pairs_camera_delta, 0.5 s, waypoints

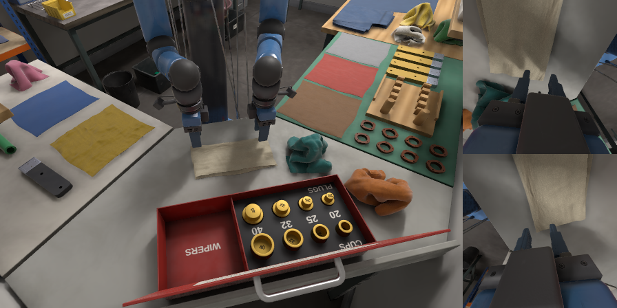R -110 -51 776, 2 64 77, 11 77 -64, 40. L 97 -72 811, 2 64 77, -19 -75 63, 40. Base. Camera 625, -2 -64 -77

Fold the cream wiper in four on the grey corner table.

R: position x=+24 y=-4 z=-18 rotation rx=+0.1 ry=+15.5 rz=+18.3 | L: position x=+28 y=-43 z=-62 rotation rx=-7.7 ry=+1.3 rz=-0.3 grip=+29 | base forward=+0 left=+0 turn_left=+0.0
